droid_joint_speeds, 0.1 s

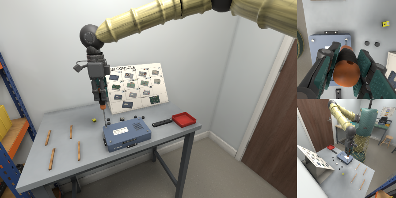R joints 116 33 54 89 114 70 -2, 836 -182 220, 1 1 -100, 73 -68 0, 31. Torso joints 666. Base. Camera 329 110 472, 57 -70 -44, -77 -63 1

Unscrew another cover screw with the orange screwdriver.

[0.13, -0.11, -0.23, -0.01, 0.18, -0.12, 1.87, 0.81, 0.000, 0.000, 0.000, 0.00]
